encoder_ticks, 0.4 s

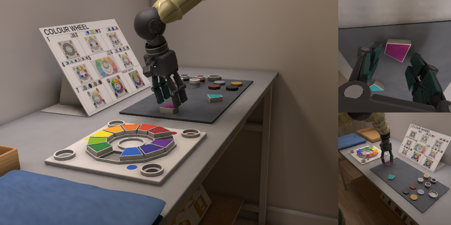R joints 124 35 39 105 -74 -73 -22, 719 -269 54, -8 -30 -95, 97 -23 -1, 58. Torso joints 553. Camera 143 639 343, 52 -80 -30, -85 -53 -3
3460,2441,2493,3244,1201,1214,1793,58,553

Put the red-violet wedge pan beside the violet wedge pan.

3455,2439,2489,3245,1197,1222,1798,58,553
